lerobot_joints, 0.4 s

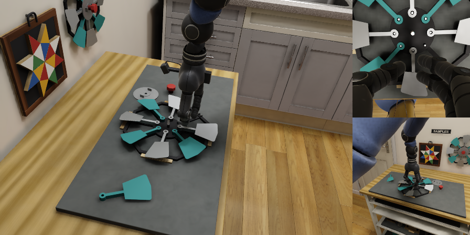R joints -10 133 -18 129 -41 15 -98, 476 -579 84, 0 0 -100, -63 -77 0, 19, tips 0 -21 177, 15 20 178, -15 20 178. Torso joints 577. Base. Camera 804 35 609, -34 -71 -61, -92 38 7
{"j1.pos": -10.4, "j2.pos": 132.7, "j3.pos": -18.2, "j4.pos": 129.1, "j5.pos": -41.2, "j6.pos": 15.4, "j7.pos": -97.8, "grip.pos": 12, "thumb_x.pos": 0.0, "thumb_y.pos": -21.0, "thumb_z.pos": 176.9, "index_x.pos": 15.2, "index_y.pos": 19.9, "index_z.pos": 178.3, "middle_x.pos": -15.2, "middle_y.pos": 20.1, "middle_z.pos": 178.1, "t1.pos": 577.0, "forward.pos": 0.0, "left.pos": 0.0, "turn_left.pos": 0.0}

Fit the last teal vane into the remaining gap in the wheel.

{"j1.pos": -17.8, "j2.pos": 132.9, "j3.pos": -7.3, "j4.pos": 126.1, "j5.pos": -43.8, "j6.pos": 17.0, "j7.pos": -98.8, "grip.pos": 12, "thumb_x.pos": 0.0, "thumb_y.pos": -21.9, "thumb_z.pos": 176.8, "index_x.pos": 15.2, "index_y.pos": 19.6, "index_z.pos": 178.3, "middle_x.pos": -15.2, "middle_y.pos": 20.3, "middle_z.pos": 177.9, "t1.pos": 575.7, "forward.pos": 0.0, "left.pos": 0.0, "turn_left.pos": 0.0}
